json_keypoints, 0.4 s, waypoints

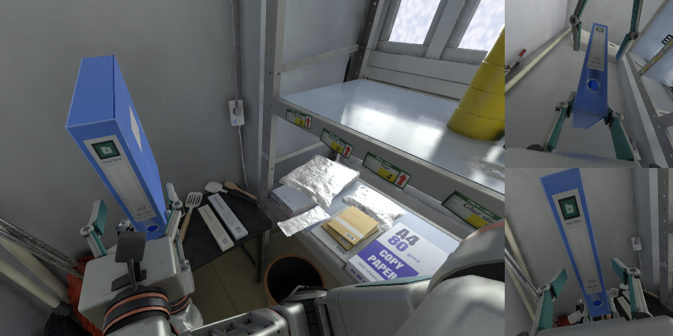R 567 -27 967, 99 -17 1, -17 -99 0, 100. L 625 -37 843, 53 -8 85, -17 -99 1, 54. Head -33 36. Camera 227 -48 1238, 68 -44 -59, -54 -84 0
{"right": {"points": [449.0, -6.8, 965.4, 577.3, 32.5, 966.9, 557.5, -85.7, 967.0]}, "left": {"points": [561.6, -26.9, 741.6, 618.5, -73.1, 843.6, 631.0, 0.0, 842.7]}, "head": [-0.576, 0.629]}

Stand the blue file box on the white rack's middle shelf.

{"right": {"points": [513.7, -17.8, 977.5, 641.8, 21.9, 979.0, 622.5, -96.4, 978.9]}, "left": {"points": [562.5, -26.3, 743.9, 618.7, -69.1, 846.5, 629.6, -3.2, 846.3]}}
